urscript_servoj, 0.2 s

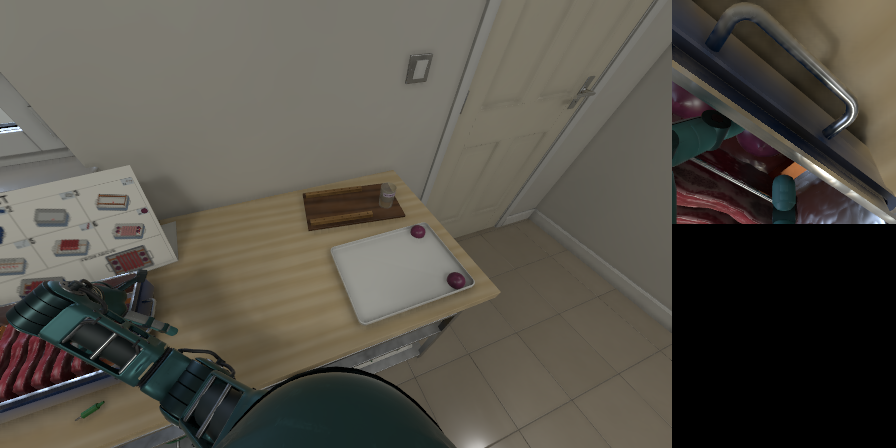R joints -67 41 87 -17 -92 -147, 311 499 49, -9 11 -99, -86 -51 2, 112, tips 0 -37 153, 100 58 134, -35 20 152. Torso joints 545. Base. Head 0 47. Camera 110 0 639, 68 0 -73, 0 -100 0
servoj([-1.1620, 0.7156, 1.5235, -0.2887, -1.6014, -2.5662])
rq_move(62)
set_thumb([0.000, -0.037, 0.153])
set_index([0.100, 0.058, 0.134])
set_middle([-0.035, 0.020, 0.152])
set_torso([0.545])
set_base([0.000, 0.000, 0.0000])
set_head([-0.0006, 0.8213])

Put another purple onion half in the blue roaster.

servoj([-1.1623, 0.7687, 1.5521, -0.2904, -1.6809, -2.5905])
rq_move(63)
set_thumb([0.000, -0.037, 0.152])
set_index([0.099, 0.057, 0.134])
set_base([0.000, 0.000, 0.0001])
